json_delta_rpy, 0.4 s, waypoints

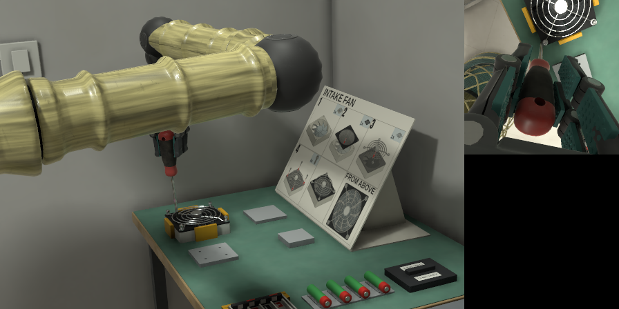R 668 167 220, 1 1 -100, 57 -82 0, 31. Base. Camera -109 -1119 631, 57 78 -28, 80 -60 -6

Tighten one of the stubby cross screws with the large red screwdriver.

{"arm": {"position": {"x": 0.3, "y": -11.5, "z": -7.0}, "rotation": {"roll": -0.3, "pitch": 0.1, "yaw": 8.9}, "grip": 0.00}}
